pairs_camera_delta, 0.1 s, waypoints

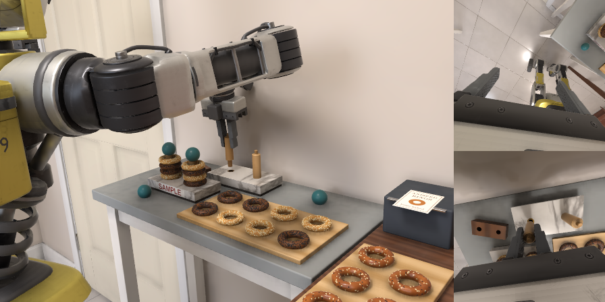R 5 -23 1106, 15 91 38, 77 14 -62, 20. L -490 -165 1005, 6 96 28, 92 6 -39, 110. Base. Camera 1233, -6 -96 -28

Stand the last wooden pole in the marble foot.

R: position x=+2 y=+10 z=+5 rotation rx=+0.0 ry=-0.3 rz=-0.1 grip=-20 | L: position x=+0 y=+0 z=+0 | base forward=+0 left=+0 turn_left=+0.0
